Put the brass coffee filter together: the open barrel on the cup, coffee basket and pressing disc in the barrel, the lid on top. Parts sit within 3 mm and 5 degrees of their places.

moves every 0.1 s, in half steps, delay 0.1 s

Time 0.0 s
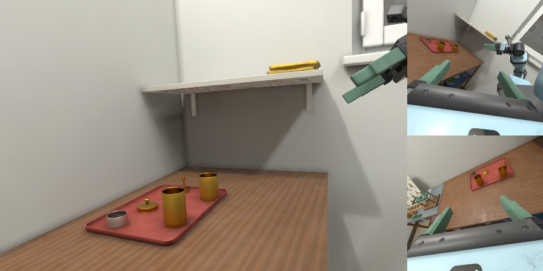C506 R565498372416550520535523591110e672508392 L556495274489507599595470512110e545562191

hold
B504499504
B515497515
B529495529
B542493542
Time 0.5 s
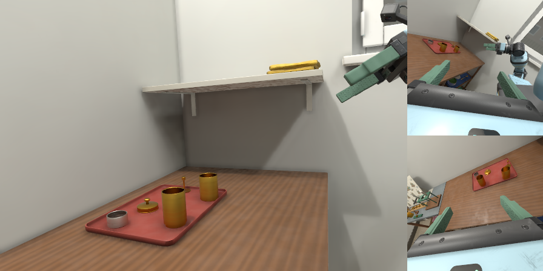C506 R559498371415550517532523592110e668508393 L553495272486507599594470515110e544562190

B552492552
B557491558
B559491560
B556492557
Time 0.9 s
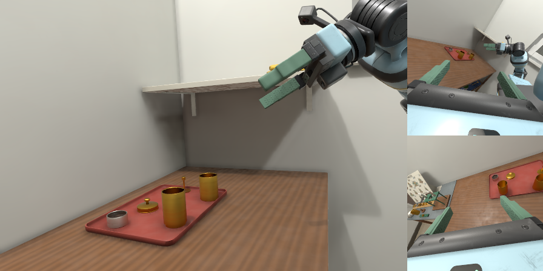C506 R518498360414550504517523596110e626508399 L528495262471507595590470530110e534562180

B550493550
B540494540
B527495528
B513498514
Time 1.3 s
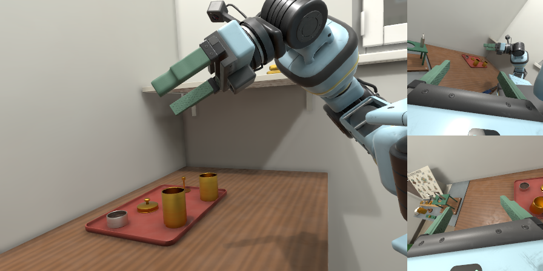C506 R484499345414551491504523597110e582507398 L508496249458507590585470542110e525562168

hold
hold
hold
hold
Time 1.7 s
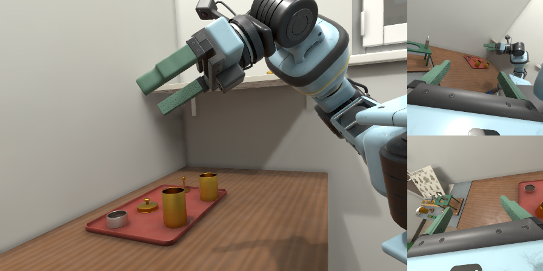C506 R482498343414550490502523597110e576507398 L507495248456507590585470543110e525562166

hold
hold
hold
hold
R497514518501508497470
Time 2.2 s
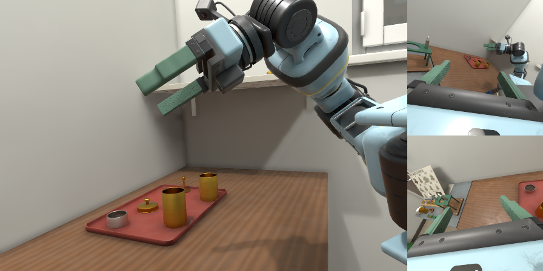C506 R482498343414550490502523597110e576508398 L507495248456507590585470544110e525562166

R497530537502516492500
R496544554504522488500
R498556568505528485500
R499562574504532483500
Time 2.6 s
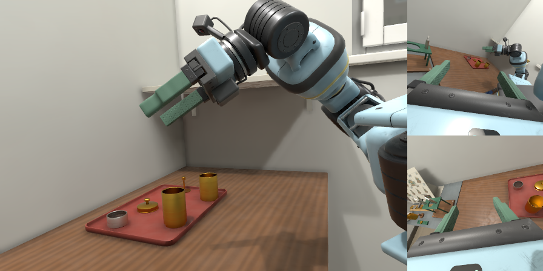C506 R481506352417556502516520597080e580507397 L507495248456507590585470544110e525562166

R502564574504532483500
R505566575504532483500
R508566576504534483500
R511566574505534482500e507484496
